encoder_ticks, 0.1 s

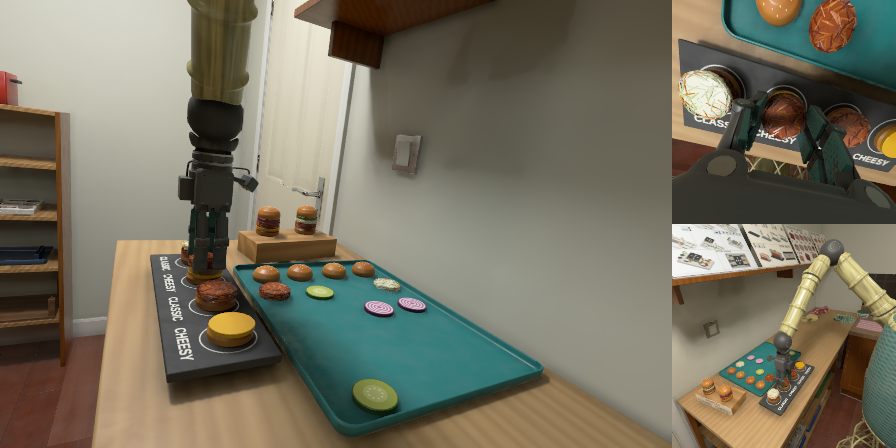R joints 135 4 41 119 -53 -39 79, 564 69 77, 0 0 -100, -6 -100 0, 52. Torso joints 672. Base. Camera 415 -539 285, 54 81 -21, 84 -53 14
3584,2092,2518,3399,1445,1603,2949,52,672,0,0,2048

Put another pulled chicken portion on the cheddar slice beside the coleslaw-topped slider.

3578,2087,2513,3400,1432,1613,2961,49,672,0,0,2048
